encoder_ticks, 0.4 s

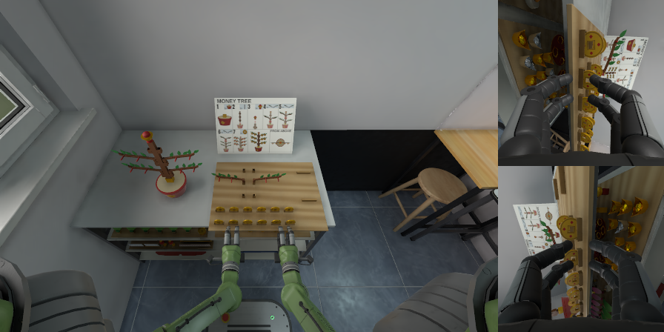R joints -27 -26 -2 84 59 32 117, 417 -147 26, 94 0 -34, -34 0 -94, 24, tips 18 -20 147, 18 20 146, -18 20 146, -18 -21 147. L joints -53 -18 -2 80 75 57 98, 418 66 28, 94 1 -34, 34 0 94, 24, tips 18 20 146, 18 -20 146, -18 -20 147, -18 19 146. Torso joints 801. Base. Head 0 52. Camera 105 0 881, 61 0 -79, 0 -100 0
1746,1749,2030,3006,2714,2408,3383,24,18,-20,147,18,20,146,-18,20,146,-18,-21,147,1448,1841,2020,2962,2906,2698,3164,24,18,20,146,18,-20,146,-18,-20,147,-18,19,146,801,0,0,2048,2048,2641

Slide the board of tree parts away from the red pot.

1783,1769,2035,2996,2714,2366,3384,24,18,-20,147,18,21,147,-18,21,147,-18,-20,147,1499,1852,2024,2956,2908,2640,3167,24,18,20,146,18,-21,146,-18,-20,147,-18,20,146,801,0,0,2048,2048,2641
